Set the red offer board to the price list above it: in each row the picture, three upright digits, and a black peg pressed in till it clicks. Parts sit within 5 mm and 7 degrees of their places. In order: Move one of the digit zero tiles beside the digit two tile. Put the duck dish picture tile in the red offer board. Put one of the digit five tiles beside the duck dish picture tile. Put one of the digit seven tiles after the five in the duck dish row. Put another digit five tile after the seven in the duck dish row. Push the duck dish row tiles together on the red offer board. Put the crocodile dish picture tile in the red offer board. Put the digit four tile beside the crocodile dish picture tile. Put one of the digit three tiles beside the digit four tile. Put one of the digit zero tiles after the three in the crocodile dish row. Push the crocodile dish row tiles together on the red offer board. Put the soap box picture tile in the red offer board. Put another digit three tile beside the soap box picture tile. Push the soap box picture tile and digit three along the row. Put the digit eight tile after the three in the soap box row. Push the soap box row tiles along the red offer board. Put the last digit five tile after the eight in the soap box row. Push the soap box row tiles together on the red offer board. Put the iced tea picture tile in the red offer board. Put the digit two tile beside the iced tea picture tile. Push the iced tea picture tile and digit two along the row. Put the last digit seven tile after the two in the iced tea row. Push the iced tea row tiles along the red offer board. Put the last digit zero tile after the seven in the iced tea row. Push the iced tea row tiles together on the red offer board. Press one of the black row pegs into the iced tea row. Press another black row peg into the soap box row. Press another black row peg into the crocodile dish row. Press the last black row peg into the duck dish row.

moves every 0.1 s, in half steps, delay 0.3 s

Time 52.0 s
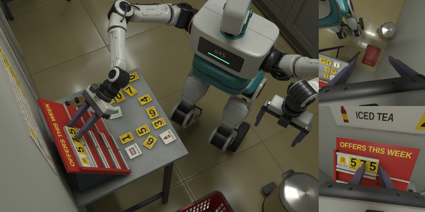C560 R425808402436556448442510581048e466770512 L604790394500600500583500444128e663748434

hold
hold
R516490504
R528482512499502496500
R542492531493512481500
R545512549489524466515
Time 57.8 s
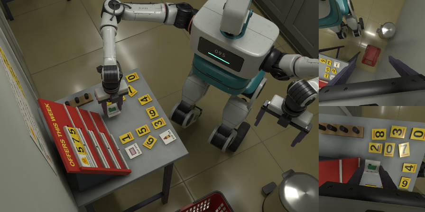C560 R452851449489599494585512552054e456781528 L604790394500600500583500444128e663748434

R469454461504444541500
R467456463508444544500
R467456461510446544500
R469456461514448544500e512476490
R469454463517450547500
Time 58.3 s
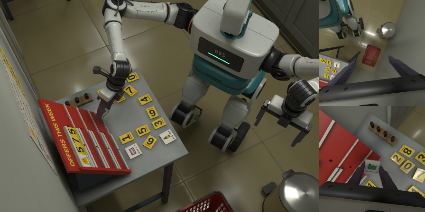C560 R444838438461590480535535587054e458776526 L604790394500600500583500444128e663748434

R469452461519452549500
R467454461521456550500
R469458463523460548500
R476466472518470539500
R485476480512480528500
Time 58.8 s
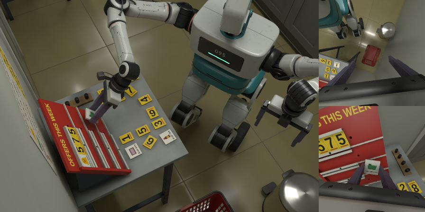C560 R435826428438571468476522595054e462771522 L604790394500600500583500444128e663747434

R491488491506490515500
hold
hold
hold
hold
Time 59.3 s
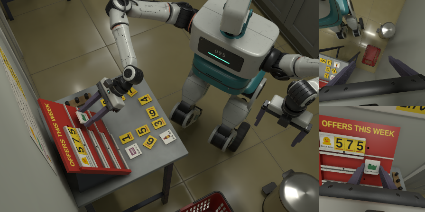C560 R430819422427557462454500589054e463769520 L604790394500600500583500444128e663747434

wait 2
R491508495
R481518491502500500500e501504490
R479522491
R483520491
R490512497
R496504499500500500510
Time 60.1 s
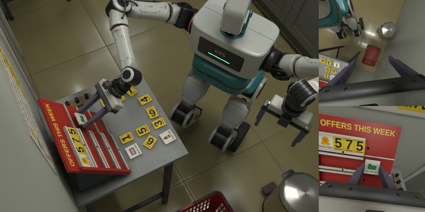C560 R428821421427557462454500589054e463770519 L604790394500600500583500444128e663747434

R500500500500500500509
hold
hold
R502500498
R510500485
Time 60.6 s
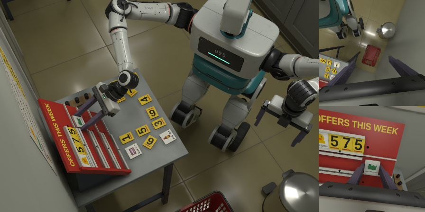C560 R426824420427557462454500589064e463771518 L604790394500600500583500444128e663747434

R519498466
R526498449
R531500442
R528500448
R522500459
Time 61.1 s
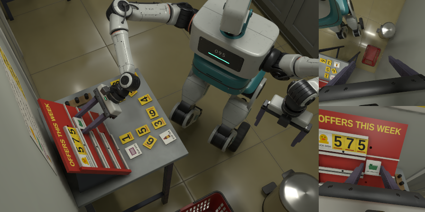C560 R428823416427557462454500589063e464771514 L604790394500600500583500444128e663747434

R511500477
hold
hold
R500500500
hold
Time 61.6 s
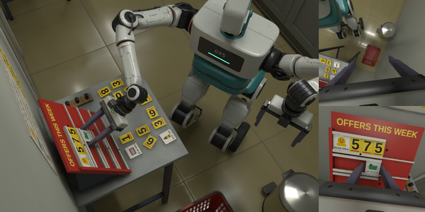C560 R434823404427558463454499589063e470772502 L604790394500600500583500444128e663747434

hold
R513490506
R530480517500500498500e504478513
R547482537503500492500e503470523
R560496556508500485485
R562520570513500478500
